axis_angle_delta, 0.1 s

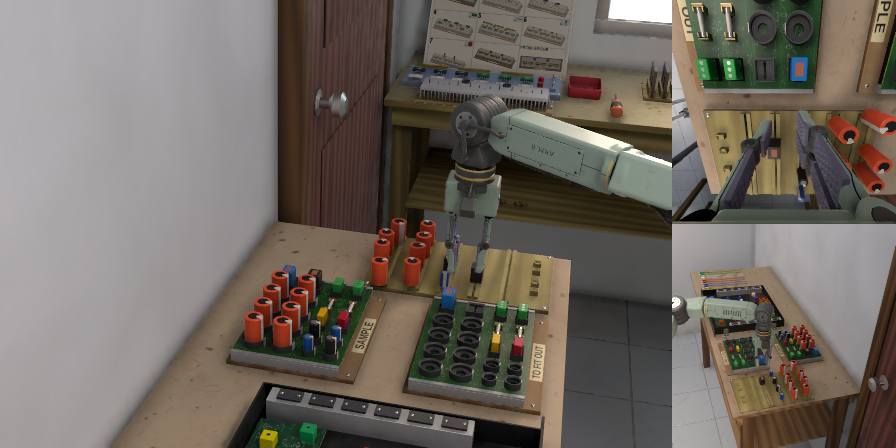R 717 -223 74, 0 0 -100, 77 -64 0, 31. Base. Camera 1544 940 809, -40 -81 -43, -90 44 3

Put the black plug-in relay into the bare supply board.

position: -3.8 -2.7 -0.8; rotation: -0.34 0.94 -0.01 0.3
base: 0.0 0.0 0.0
